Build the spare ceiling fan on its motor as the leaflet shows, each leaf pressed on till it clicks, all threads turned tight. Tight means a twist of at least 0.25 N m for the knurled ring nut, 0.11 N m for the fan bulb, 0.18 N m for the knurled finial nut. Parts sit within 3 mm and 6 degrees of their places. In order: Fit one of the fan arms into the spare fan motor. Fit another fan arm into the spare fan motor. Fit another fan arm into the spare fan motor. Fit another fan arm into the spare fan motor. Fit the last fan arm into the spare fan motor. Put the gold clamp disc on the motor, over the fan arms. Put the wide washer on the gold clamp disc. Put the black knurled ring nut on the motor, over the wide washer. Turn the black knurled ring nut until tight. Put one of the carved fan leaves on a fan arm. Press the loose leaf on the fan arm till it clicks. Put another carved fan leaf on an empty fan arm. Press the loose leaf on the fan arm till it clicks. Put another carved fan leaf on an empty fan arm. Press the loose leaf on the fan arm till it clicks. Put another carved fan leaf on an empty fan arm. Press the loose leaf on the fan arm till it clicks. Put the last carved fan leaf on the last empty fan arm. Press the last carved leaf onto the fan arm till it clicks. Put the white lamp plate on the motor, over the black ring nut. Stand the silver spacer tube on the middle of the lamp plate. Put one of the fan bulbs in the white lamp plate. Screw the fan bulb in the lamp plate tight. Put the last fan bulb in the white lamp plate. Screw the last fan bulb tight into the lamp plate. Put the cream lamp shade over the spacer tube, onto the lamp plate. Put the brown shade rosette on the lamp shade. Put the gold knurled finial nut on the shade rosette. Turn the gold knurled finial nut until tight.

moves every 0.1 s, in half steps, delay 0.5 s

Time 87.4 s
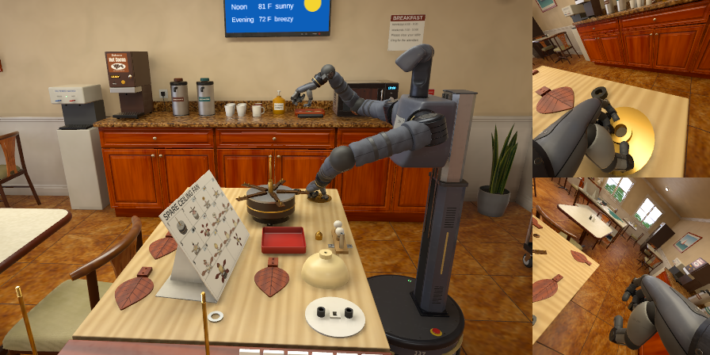C518 R546561732483598502402483508016t518525607i517569608m507544574r490540566l478539560e631566766 L565664672531591529569500427023t517480606i517428607m507456572r490460565l479461558e567585568

Lm500500497r500499497l500499498
L500484500
L500456500m500499498l500499498
L498422499502498501500
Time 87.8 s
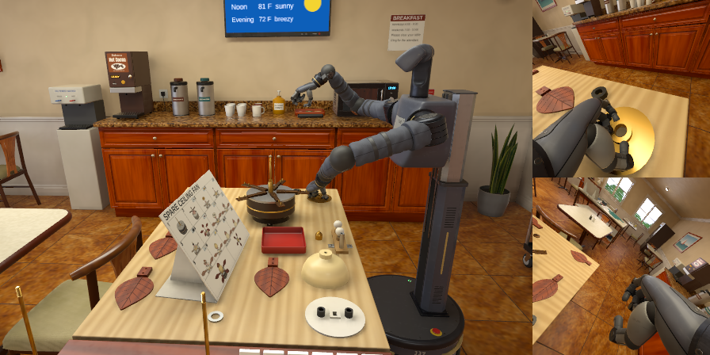C518 R546561732483598502402483508016t518525607i517569608m507544574r490540566l478539560e631566766 L565664672531591529569500427022t516479607i517428607m507456568r490460561l479460555e567585568

L498394499501494498500m500499498r500499499l500499499e488434480
L496382495500492500500e489420483
L494380494500492500500e492414485
Re502500501 L490382490500492500500r499498499e498410483
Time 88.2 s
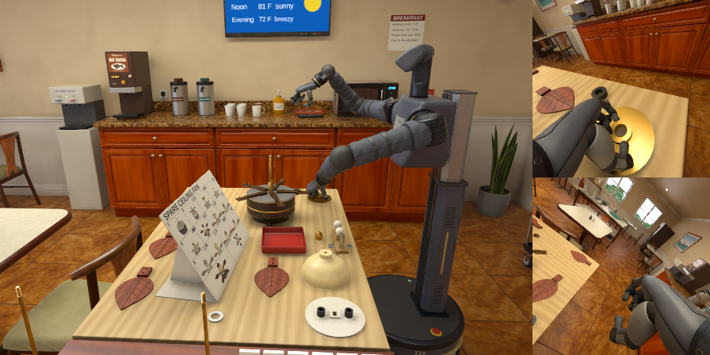C518 R546561732483598502402483508016t518525607i517569608m507544574r490540566l478539560e631566766 L565663672531591528568499427022t516479607i517428608m507456565r490459558l479459553e567585567

L484382487500492500500e503408481
L480384482500492500500e509412475
L476384478500492500500e514420474
L468390471500492500500e520424467
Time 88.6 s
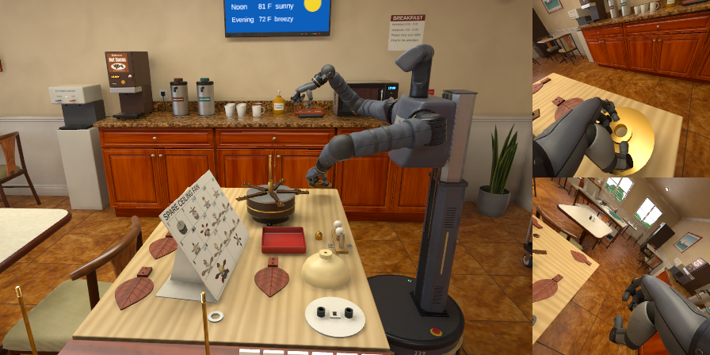C518 R546561732483598502402483508016t518525607i517569608m507544574r490540566l478539560e631566766 L565643671530591530571500430023t516479607i517428608m507455563r490459556l478458551e565572564

L462396466500492500500e523436465
L447404458500492500500e523452460
L437418448501492498500e522472455
L428436439500492500500e520488454
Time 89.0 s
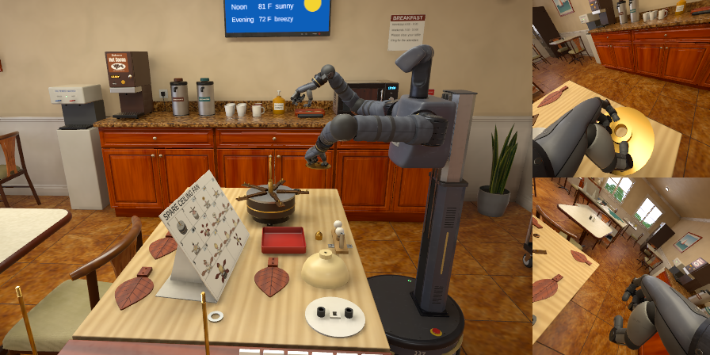C518 R546561732483598502402483508016t518525607i517569608m507544574r490540566l478539560e631566766 L561618669528591532576500435023t516479607i517428608m507455562r490457556l478458551e565553559

L420454433500492500500e516502457
L413474429500490500500e513516459
L410490427500490500500e508522468
L412500428500492500500e505528473
